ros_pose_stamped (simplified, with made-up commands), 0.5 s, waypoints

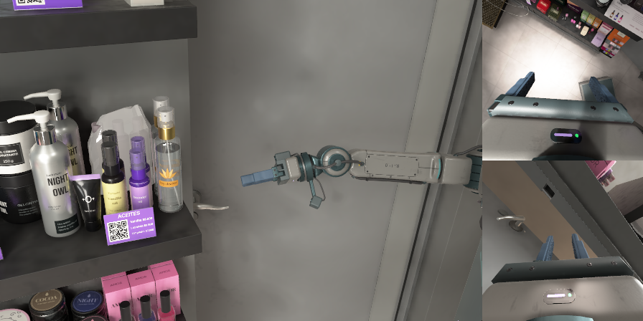R 596 -404 1116, 85 48 -21, -27 75 60, 36. L 439 379 1218, 41 -6 -91, -32 -94 -8, 110. Camera 261 480 1688, 32 -82 -48, -92 -38 2
right_pose: {position: {x: 0.5960, y: -0.4042, z: 1.1158}, orientation: {x: 0.058, y: 0.776, z: 0.349, w: 0.522}}
right_gripper: {position: 0.0360}
left_pose: {position: {x: 0.4389, y: 0.3791, z: 1.2175}, orientation: {x: -0.963, y: 0.167, z: -0.211, w: 0.007}}
left_gripper: {position: 0.1100}

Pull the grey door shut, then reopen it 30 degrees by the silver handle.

right_pose: {position: {x: 0.5677, y: -0.4226, z: 1.0917}, orientation: {x: 0.208, y: 0.669, z: 0.418, w: 0.578}}
left_pose: {position: {x: 0.4383, y: 0.3792, z: 1.2174}, orientation: {x: -0.963, y: 0.166, z: -0.212, w: 0.007}}
